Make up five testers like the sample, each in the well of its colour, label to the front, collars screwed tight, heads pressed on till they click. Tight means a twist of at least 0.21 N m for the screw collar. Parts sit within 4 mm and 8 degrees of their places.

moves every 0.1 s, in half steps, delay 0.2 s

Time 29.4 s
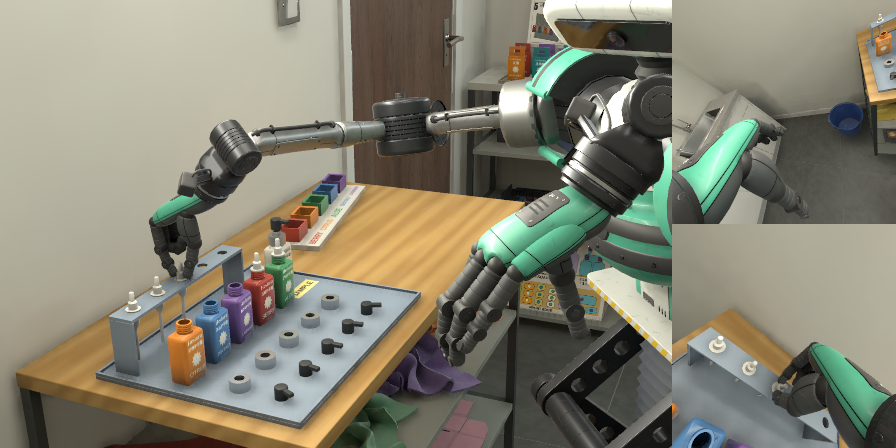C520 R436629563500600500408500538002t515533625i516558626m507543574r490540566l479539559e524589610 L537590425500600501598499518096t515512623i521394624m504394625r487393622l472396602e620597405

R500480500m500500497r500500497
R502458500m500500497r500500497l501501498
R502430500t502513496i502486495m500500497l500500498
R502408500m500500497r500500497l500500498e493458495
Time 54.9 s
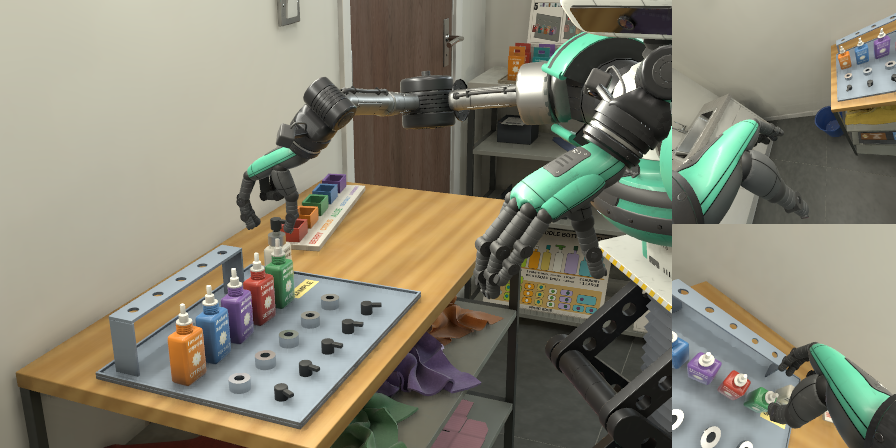C520 R470619584500600499410500544048t515515624i524578626m506579625r490540566l478539559e537587646 L549590457500600501598499518096t515512623i521394624m504394625r487393622l472396602e632597437

Rt500504500m500498500
Rt500501500m500501500
hold
hold
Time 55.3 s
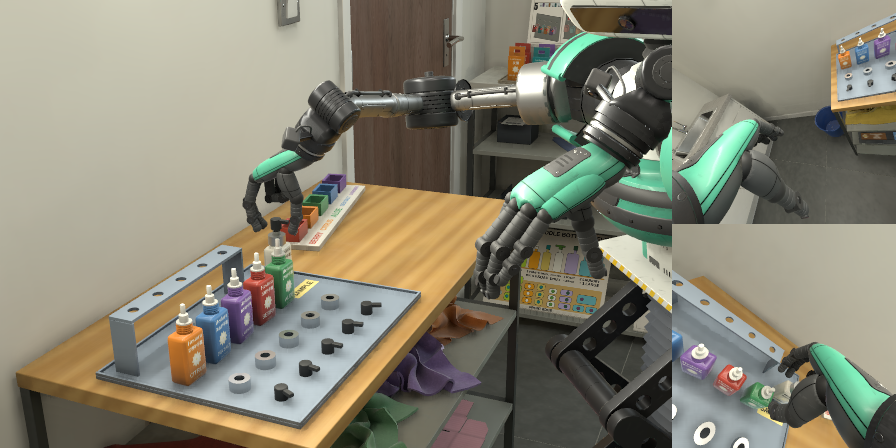C520 R471621586500600500410500543044t515517624i524576626m506576625r490540566l478539559e538588648 L549590457500600501598499518096t515512623i521394624m504394625r487393622l472396602e632597437

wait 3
R500514500
R500530500
R502542500
R502546500
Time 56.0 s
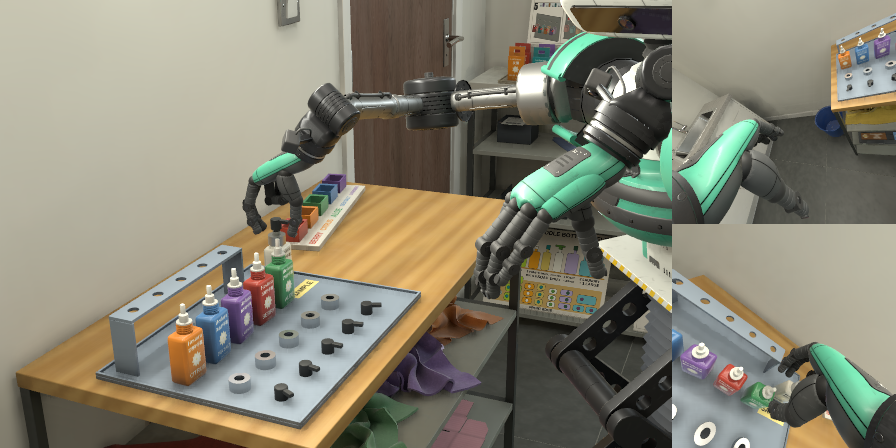C520 R471623586500600500410500543044t515517624i524576626m506577625r490540566l478539559e538588648 L549590457500600501598499518096t515512623i521394624m504394625r487393622l472396602e632597437

R502550500500498502500
R502550500
R502546500
R500536500
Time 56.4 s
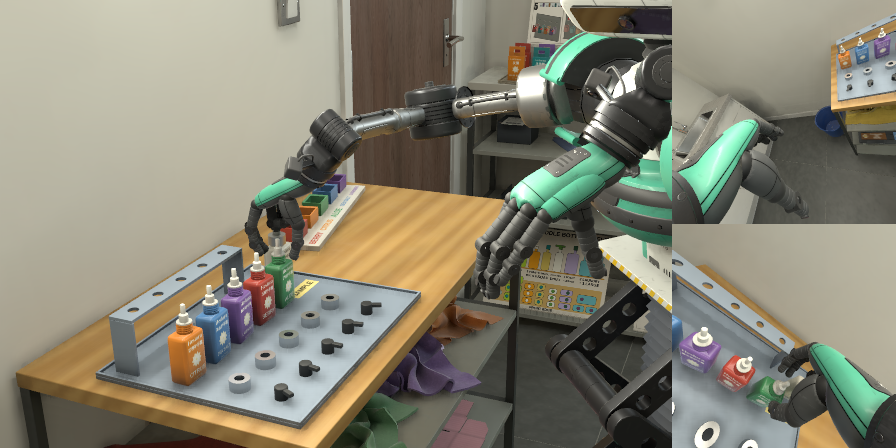C520 R471633586500600500410500543044t515517624i524576626m506577625r490540566l478539559e539592649 L549590457500600501598499518096t515512623i521394624m504394625r487393622l472396602e632597437

R500520500500500500500
Re498494500
hold
hold
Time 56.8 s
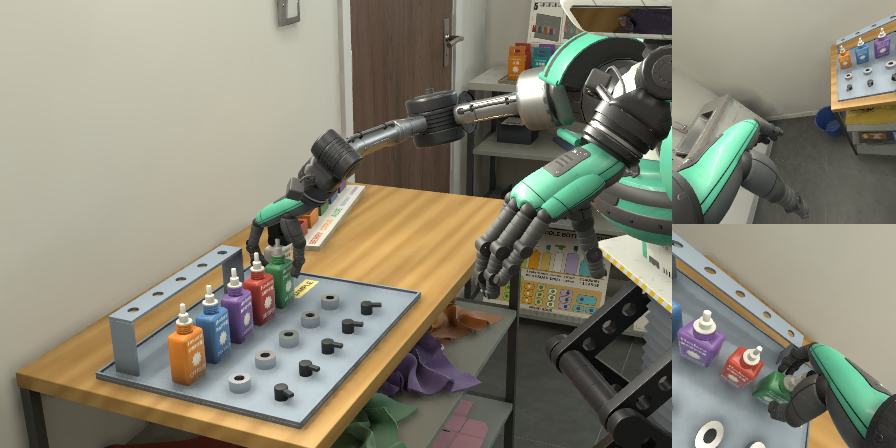C520 R471640586500600500410500543044t515517624i524576626m506577625r490540566l478539559e540595649 L549590457500600501598499518096t515512623i521394624m504394625r487393622l472396602e632597437

R500496500t500502500i500497500m500497500
Rt500505500i500495500m500495500
R500498500i500495500m500495500
Rt500504500i500495500m500495500
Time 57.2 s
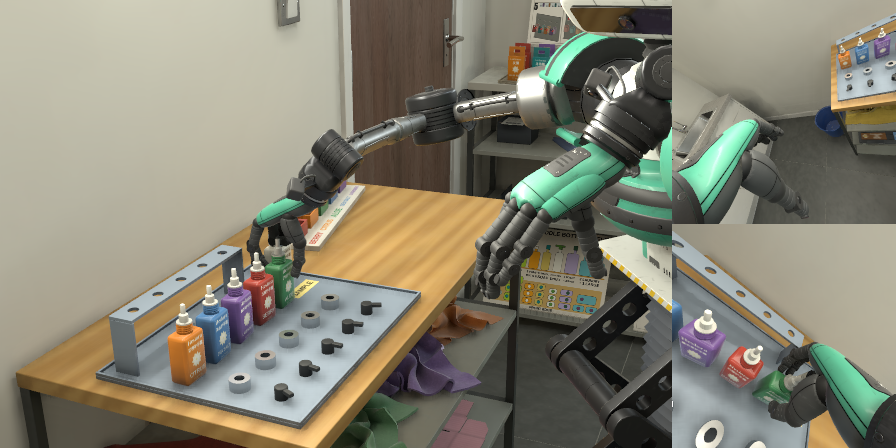C520 R471639586500600500410500543042t515518624i524575626m506576625r490540566l478539559e540594649 L549590457500600501598499518096t515512623i521394624m504394625r487393622l472396602e632597437

Rt500504500i500494500m500495500
Rt500504500i500494500m500495500
R500500500t500504500i500494500m500495500
Rt500501500i500498500m500499500
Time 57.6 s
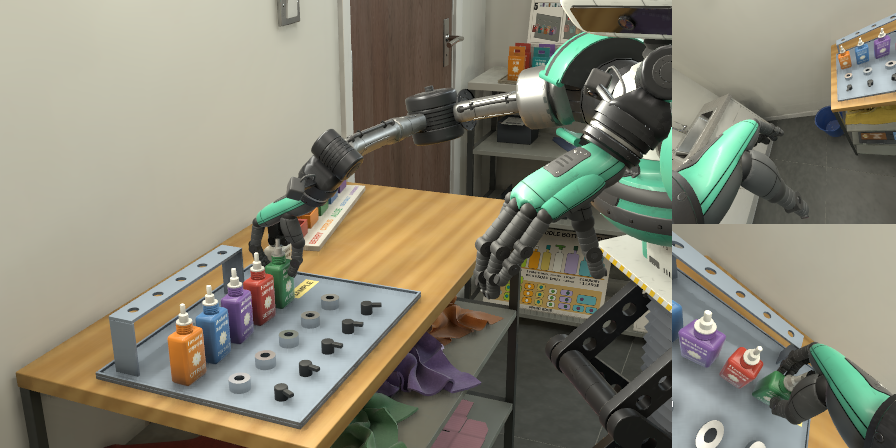C520 R471639586500600500410500543030t515523624i524568626m506569625r490540566l478539559e540594649 L549590457500600501598499518096t515512623i521394624m504394625r487393622l472396602e632597437

Rt501513497i499494498m500495498r500500499l501500499
Rt502525492i498488496m499490496r500500497l501500497
Rt503533488i498484495m499485494
Ri498484494r500500497
Rt504532488i498482494m499484493r500500497l500500498
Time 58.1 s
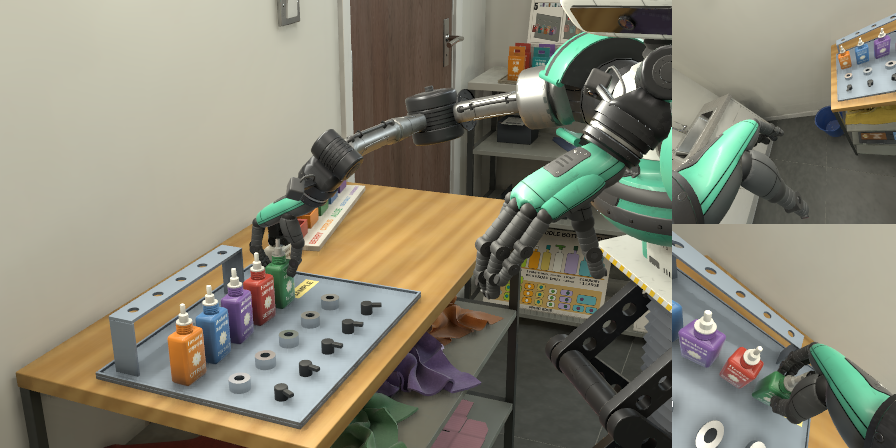C520 R471639586500600500410500543026t515525624i524567626m506567625r490540564l479539557e540594649 L549590457500600501598499518096t515512623i521394624m504394625r487393622l472396602e632597437

R500496500l500500498
R500480500r500500497l500501498
R502460500
R507434503500498500500m500485494r500501497l500501498
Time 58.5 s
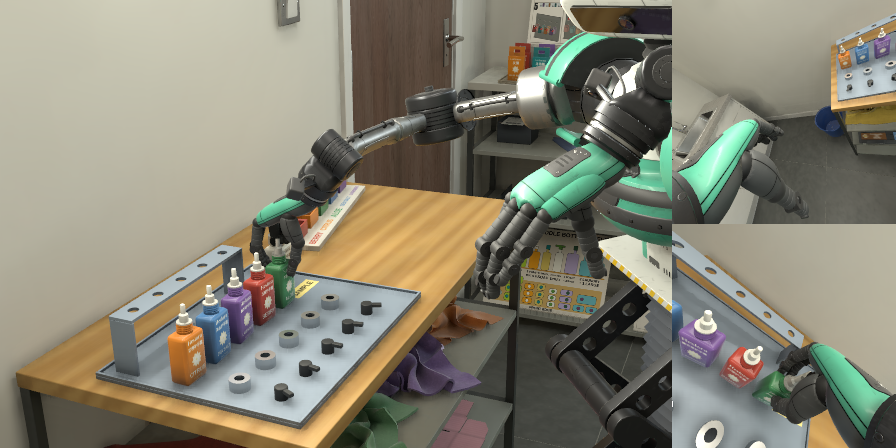C520 R471639586500600500410500543026t515526624i524566625m506567625r490540561l479540555e540594649 L549590457500600501598499518096t515512623i521394624m504394625r487393622l472396602e632597437

R516416511
R538418527500498500500
R561438546500496498500r500501498l500501498
R569466566500496498500e549480576
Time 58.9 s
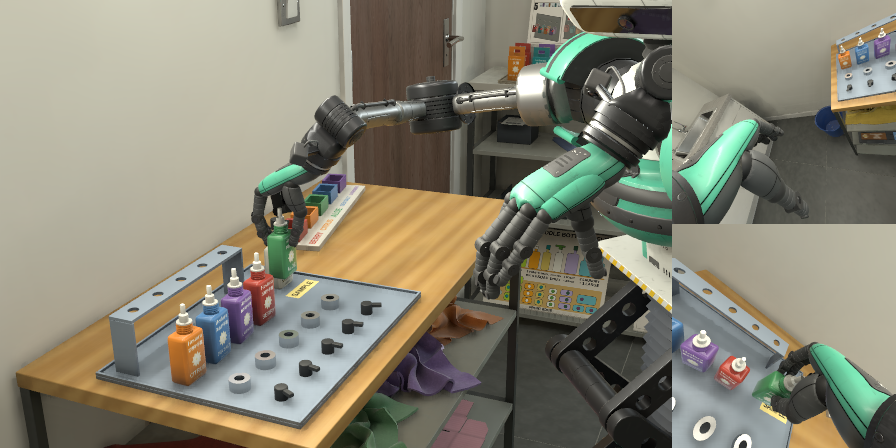C520 R474624588500600500409500542026t515526624i524566625m506567625r490541558l479541553e540590650 L549590457500600501598499518096t515512623i521394624m504394625r487393622l472396602e632597437

R568488582500496498500e565480585
R560500595500496498500r499501499
R546502600500494498500
R531502605500494498500
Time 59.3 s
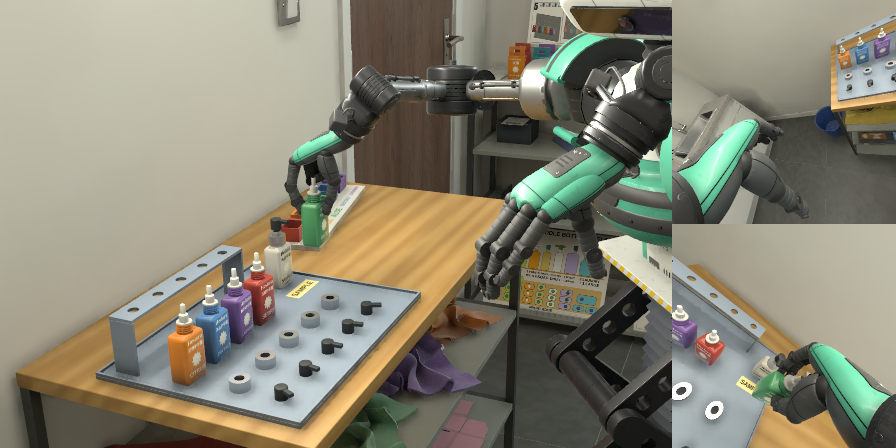C520 R488618603500600500408500539026t515526624i524566625m506567625r490542556l478542551e549586665 L549590457500600501598499518096t515512623i521394624m504394625r487393622l472396602e632597437

R520502610500494500500
R510502612500494500500
R502500612500494500500
R494500611500496498500
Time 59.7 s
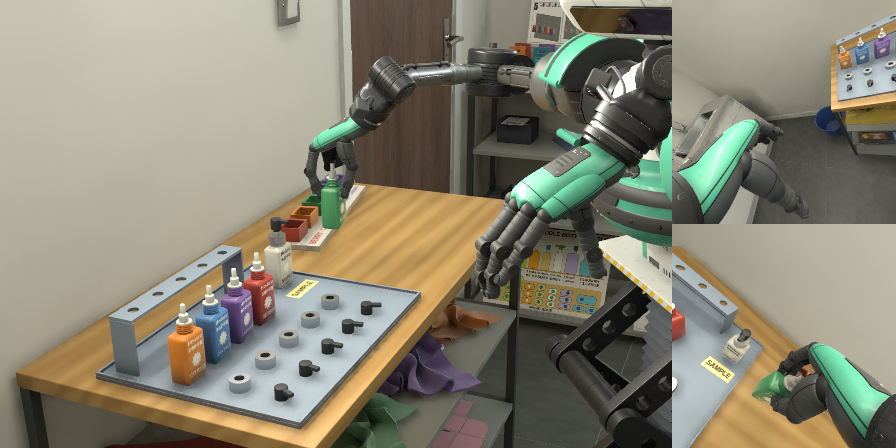C520 R494619625499600500406499535026t515526624i524566625m506567625r490542556l478542551e570581681 L549590457500600501598499518096t515512623i521394624m504394625r487393622l472396602e632597437

R488500610500496500500
R481500610500494500500
R481500610500494500500
R480502610500496500500
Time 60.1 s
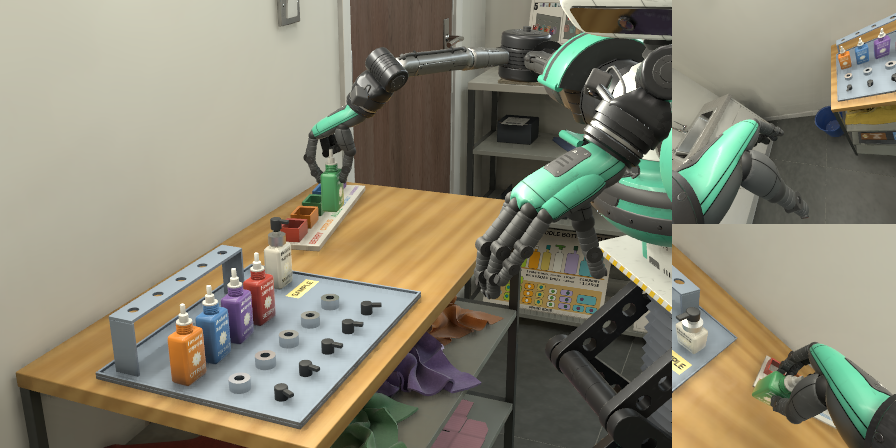C520 R492619649500600500405500531026t515526624i524566625m506567625r490542556l478542551e586574687 L549590457500600501598499518096t515512623i521394624m504394625r487393622l472396602e632597437

R478502608502496500500
R478502608502496500500
R478502608500496502500
R479512600
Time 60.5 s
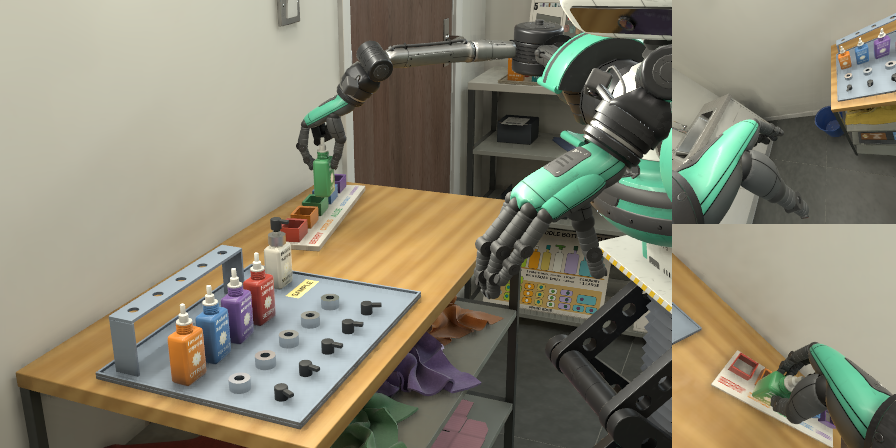C520 R487620672501600500404501527026t515526624i524566625m506567625r490542556l478542551e593571688 L549590457500600501598500518096t515512623i521394624m504394625r487393622l472396602e632597437

R482522588502498500500
R487530561502498500500
R493532535
R497520514
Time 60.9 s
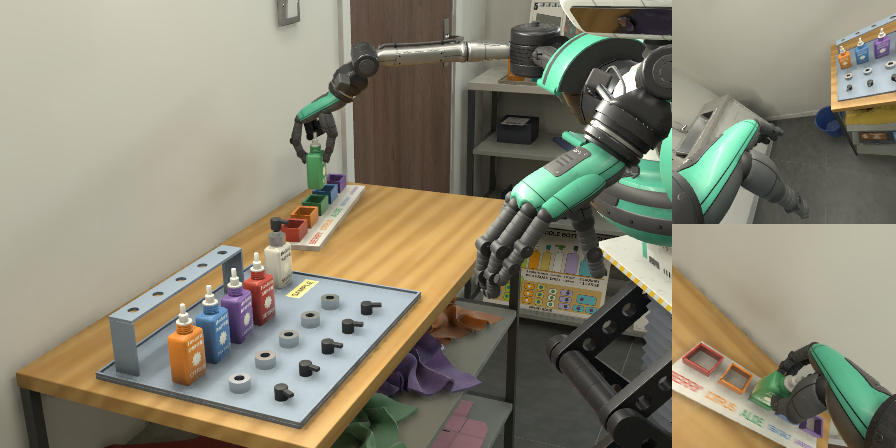C520 R483623692501600500403501525026t515526624i524566625m506567625r490542556l478542551e591572688 L549590457500600501598500518096t515512623i521394624m504394625r487393622l472396602e632597437

R499506504
hold
hold
R500508502500502500500
R497518506500506500500
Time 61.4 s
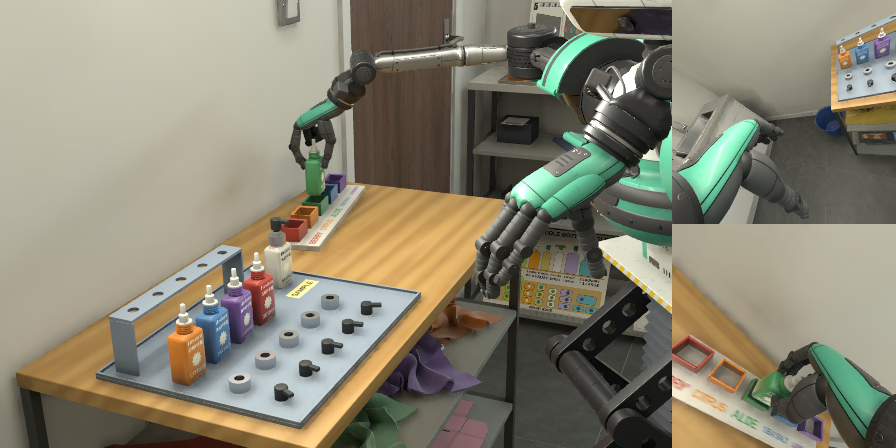C520 R482627695500600500403500525026t515526624i524566625m506567625r490542556l478542551e590573688 L549590457500600501598499518096t515512623i521394624m504394625r487393622l472396602e632597437

R497524504
R500526502
R500528500
R500528500
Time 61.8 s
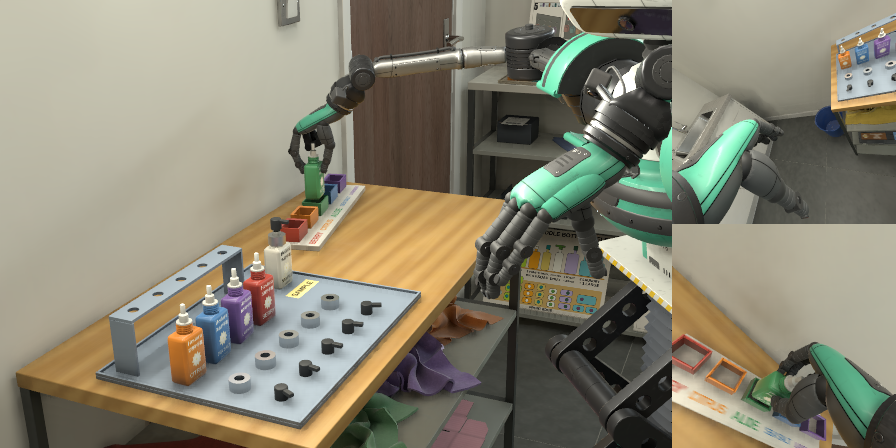C520 R481630696500600500404500527026t515526624i524566625m506567625r490542556l478542551e589573688 L549590457500600501598499518096t515512623i521394624m504394625r487393622l472396602e632597437

R500526500
R500522500
R500512498
hold
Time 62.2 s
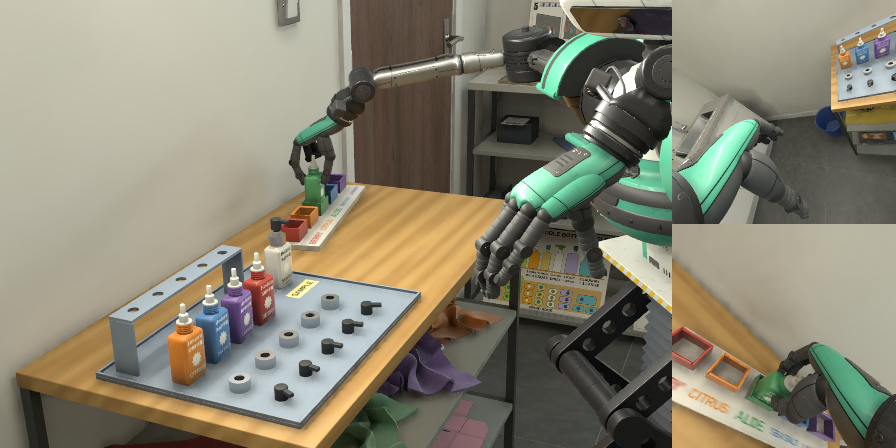C520 R481637696500600500404500527026t515526624i524566625m506567625r490542556l478542551e588574688 L549590457500600501598499518096t515512623i521394624m504394625r487393622l472396602e632597437

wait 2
Rt502517496i498491498m500492498
R500500500t501500500i500499500m500499500
Rt500499500i500501500m500501500
R500496500t500499500i500501500m500502500
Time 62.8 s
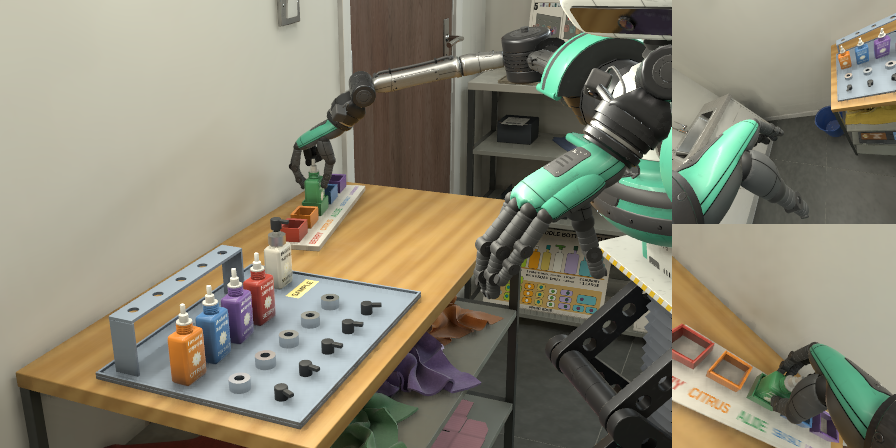C520 R481638696500600500404500527026t515525624i524567626m507567625r490542556l478542551e588574688 L549590457500600501598499518096t515512623i521394624m504394625r487393622l472396602e632597437

R500482500t500499500i500502500m500502500
R500462500t500498500i500503500m500502500
R497436495500502500500t500492500i500509500m500508500r500500503l501498502
R493422484500504500500t500494500i500508500m500507500r500499503l501497503
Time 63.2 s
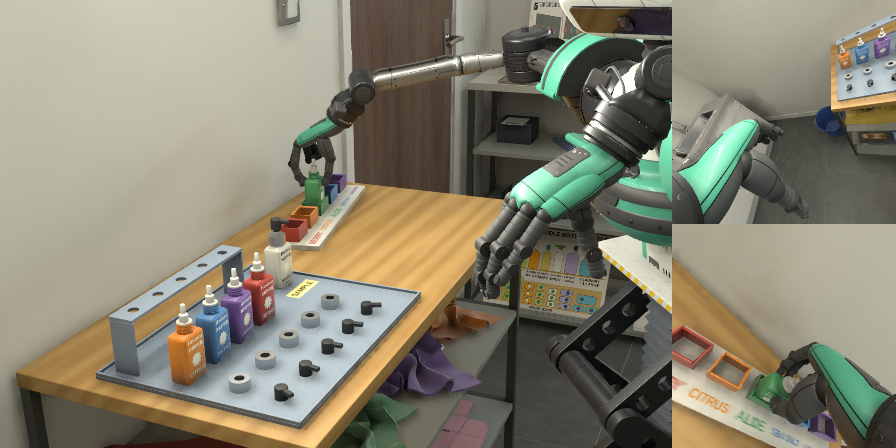C520 R481636696500600500404500527031t515523625i524569626m507570625r490542556l478542551e588574688 L549590457500600501598499518096t515512623i521394624m504394625r487393622l472396602e632597437

R479430461500504500500i500505500r500498507l500498505
R467450437500504500500l500499504
R461474415500504500500
R463488404500504500500r500500502l501500502
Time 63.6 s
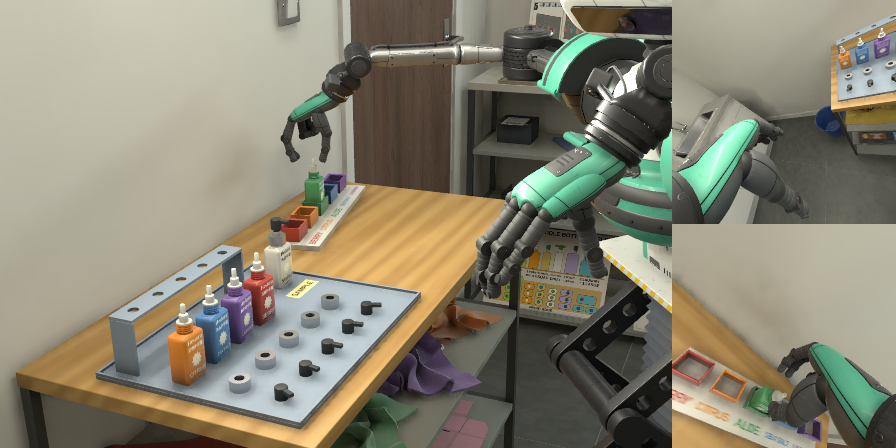C520 R478621690500600500404500530045t515517625i524577626m507577625r490540561l478539555e588574687 L550590457500600501598500518096t515512623i521394624m504394625r487393622l472396602e632597437

R468496396500506500500r500500502l501500502e450516487
R473496395500506500500r500500502
R477494394500506500500t500501500r500500502l500500502
R483500393500506500500
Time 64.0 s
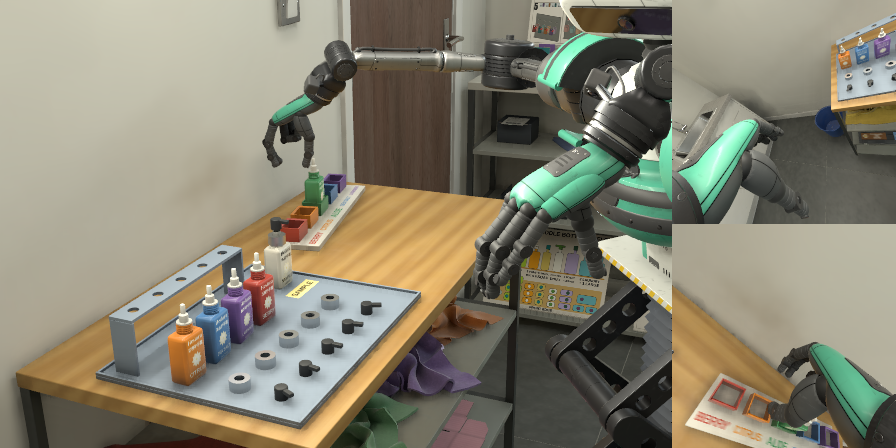C520 R471619670500600500406500534045t515516625i524577626m507577625r490540564l479539558e578578685 L549590457500600501598499518096t515512623i521394624m504394625r487393622l472396602e632597437

R487496394500506500500
R490496392500506500500
R493496393500506500500
R496498391500506500500e443508459
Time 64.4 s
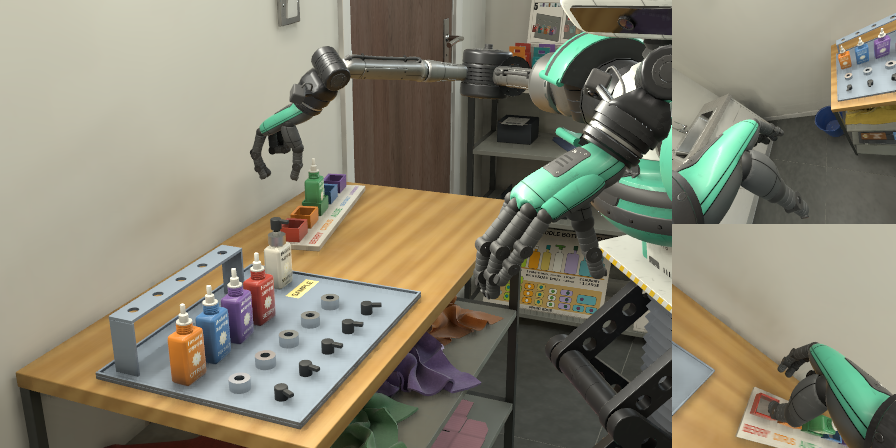C520 R468618647500600500407500538044t515517625i524577626m507577625r490540566l478539559e567581680 L549590457500600501598499518096t515512623i521394624m504394625r487393622l472396602e632597437

R498498392500506500500
R498496392500506500500
R497496394500506500500
R497496394500506500500
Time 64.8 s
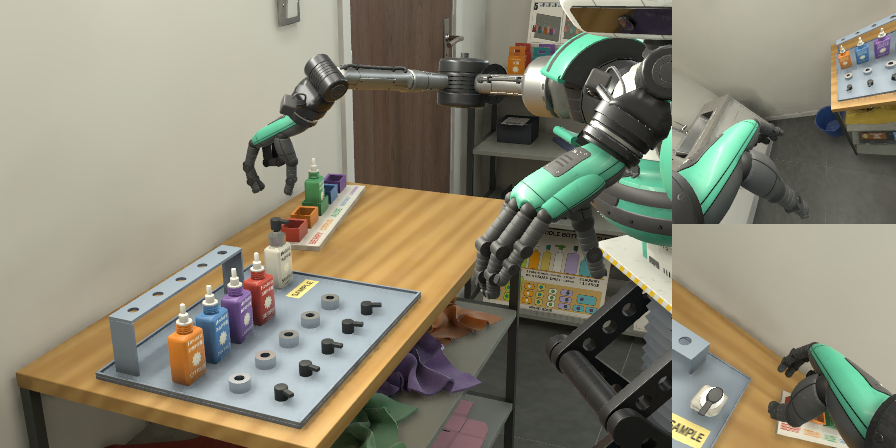C520 R467617624500600500409500542044t515517625i524577626m507577625r490540566l478539559e555584671 L549590457500600501598499518096t515512623i521394624m504394625r487393622l472396602e632597437

R500498392500506500500e446502431
R500498392500506500500e449498425
R495496393500506500500e452498418
R495496393500506500500e457500415
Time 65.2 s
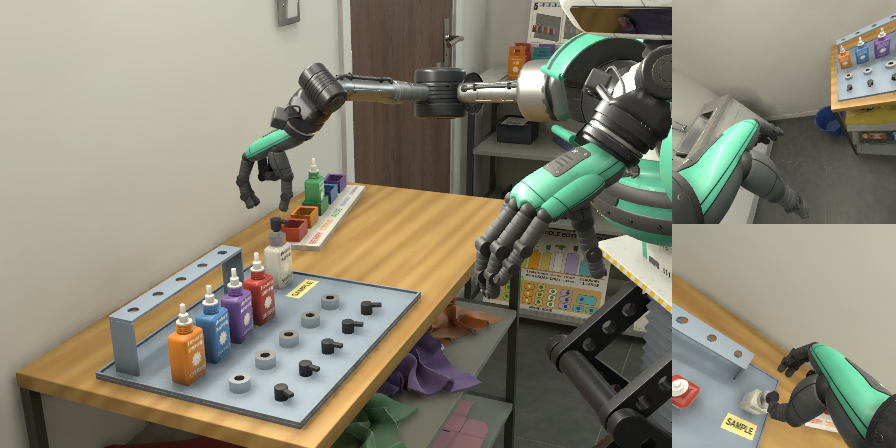C520 R467617601500600500411500546044t515517625i524577626m507577625r490540566l478539559e543586657 L549590457500600501598499518096t515512623i521394624m504394625r487393622l472396602e632597437

R494506399e465502416
R492514409500502500500e474504422
R494518432e483504440
R498520457
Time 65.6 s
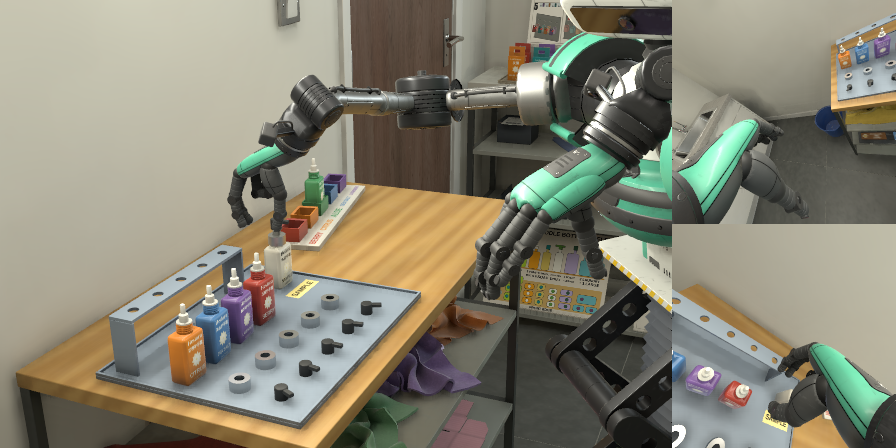C520 R465618579500600500413500550044t515517625i524577626m507577625r490540566l478539559e534586640 L549590457500600501598499518096t515512623i521394624m504394625r487393622l472396602e632597437

R498514479
hold
hold
hold
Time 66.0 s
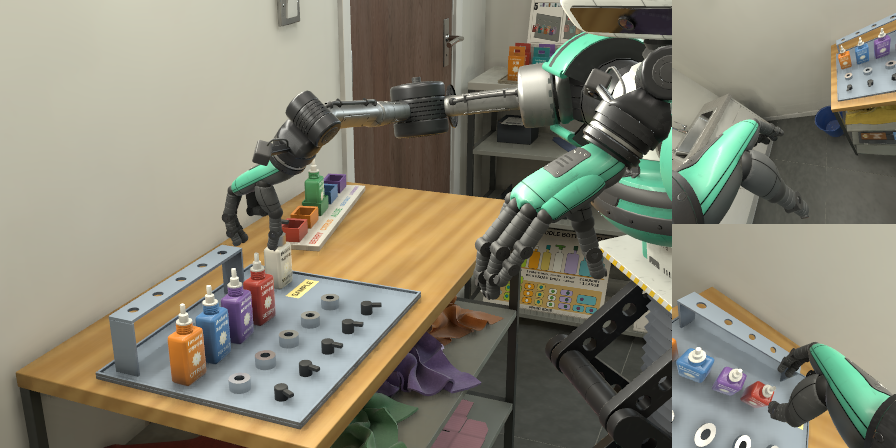C520 R465621571500600500413500550044t515517625i524577626m507577625r490540566l478539559e532586630 L549590457500600501598499518096t515512623i521394624m504394625r487393622l472396602e632597437

hold
hold
R502498502
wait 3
R500514500
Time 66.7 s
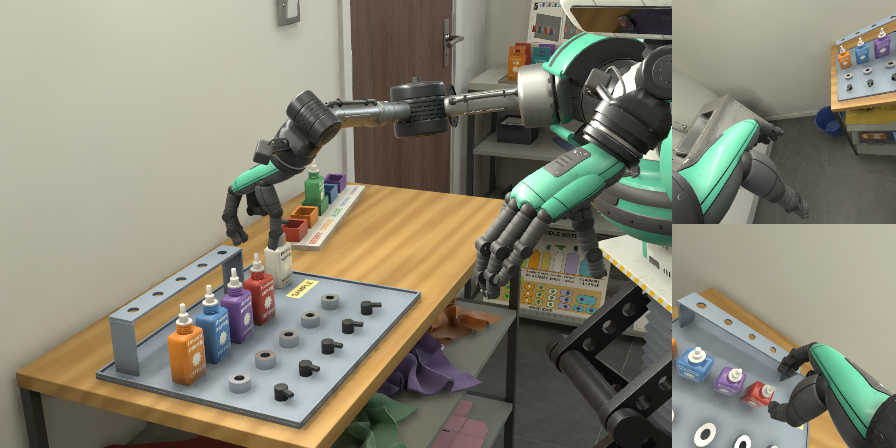C520 R465621571500600500413500550044t515517625i524577626m507577625r490540566l478539559e532587631 L549590457500600501598499518096t515512623i521394624m504394625r487393622l472396602e632597437

R500530500
R500542502
R500548502
R500552500
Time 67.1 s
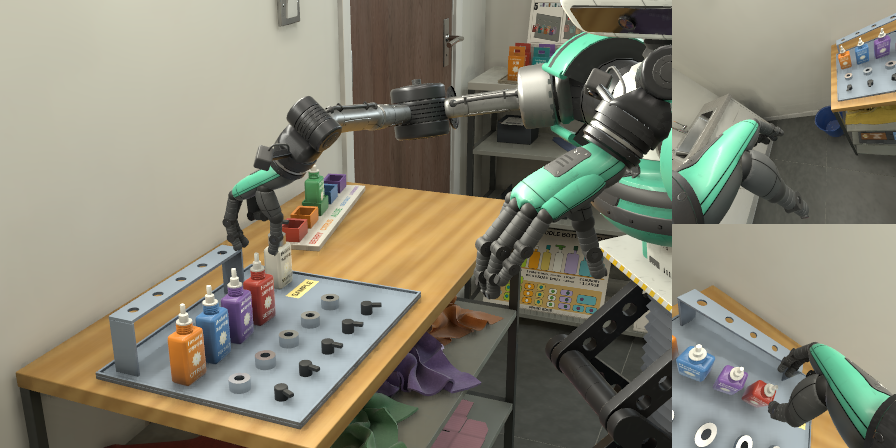C520 R465624571500600500413500550044t515517625i524577626m507577625r490540566l478539559e532588631 L549590457500600501598499518096t515512623i521394624m504394625r487393622l472396602e632597437

R502552500500498500500
R500544500
R500534500e502508502
R500518500
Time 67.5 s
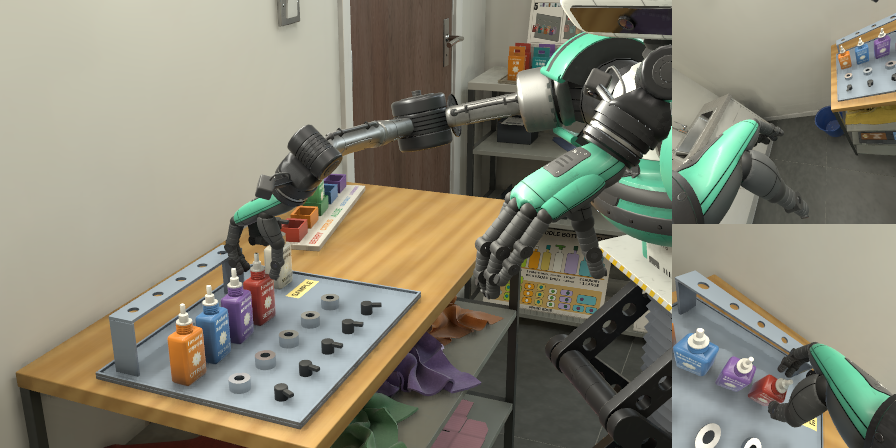C520 R465634571500600500413500549044t515517625i524577626m507577625r490540566l478539559e533593631 L549590457500600501598499518096t515512623i521394624m504394625r487393622l472396602e632597437

hold
hold
hold
Rt500503500i500496500m500497500
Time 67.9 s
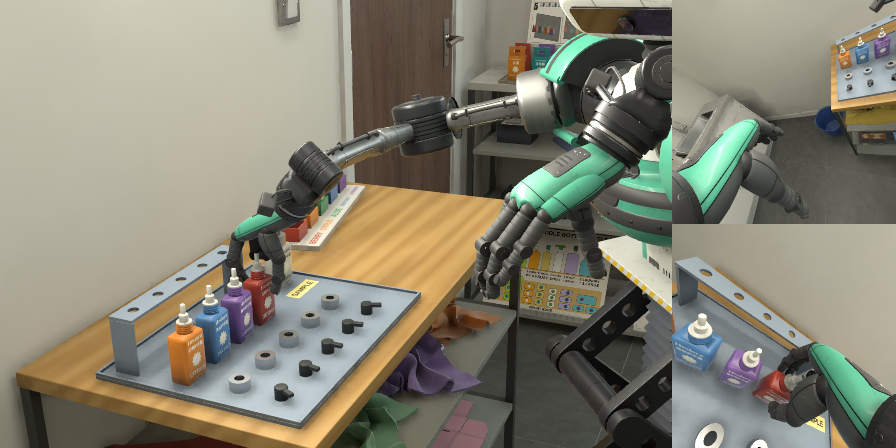C520 R465639571500600500413500549044t515517625i524577626m507577625r490540566l478539559e533594631 L549590457500600501598499518096t515512623i521394624m504394625r487393622l472396602e632597437

Rt500505500i500494500m500495500
Rt500505500i500494500m500495500
Rt500505500i500493500m500495500
Rt500504500i500493500m500495500
Rt500505500i500493500m500495500
